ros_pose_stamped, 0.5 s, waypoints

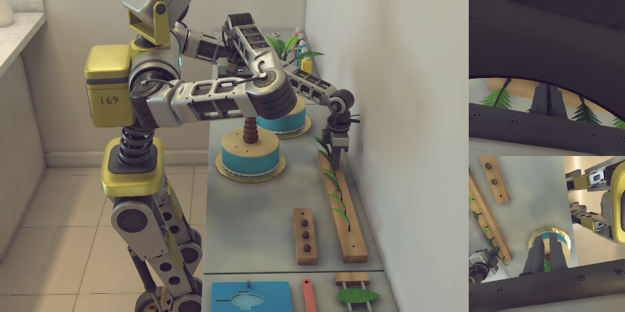R 262 -82 320, 0 0 -100, -100 9 0, 10. L 562 33 43, 0 0 -100, -8 -100 0, 3. Base. Camera 135 -1393 1001, 7 84 -54, 100 -9 -1
right_pose: {position: {x: 0.2615, y: -0.0816, z: 0.3204}, orientation: {x: 0.675, y: -0.738, z: 0.000, w: 0.001}}
right_gripper: {position: 0.0104}
left_pose: {position: {x: 0.5623, y: 0.0325, z: 0.0429}, orientation: {x: 0.999, y: -0.041, z: 0.001, w: 0.001}}
left_gripper: {position: 0.0034}
base: {forward: 0.0000, left: 0.0000, turn_left: 0.000}

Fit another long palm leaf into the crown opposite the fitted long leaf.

right_pose: {position: {x: 0.2617, y: -0.0818, z: 0.3204}, orientation: {x: 0.674, y: -0.739, z: 0.000, w: 0.001}}
left_pose: {position: {x: 0.5615, y: 0.0324, z: 0.0690}, orientation: {x: 0.999, y: -0.041, z: 0.001, w: 0.001}}
left_gripper: {position: 0.0062}
